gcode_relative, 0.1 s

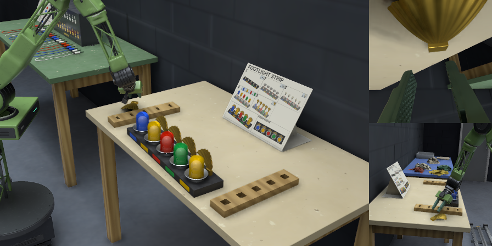R 727 101 60, 11 70 -70, -99 8 -7, 40. Base. Camera 989 -2031 959, 0 90 -44, 100 1 0

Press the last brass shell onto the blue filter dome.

G91 G1 X-2.0 Y5.2 Z-2.7 A0.2 B0.8 C-2.2 S39.9
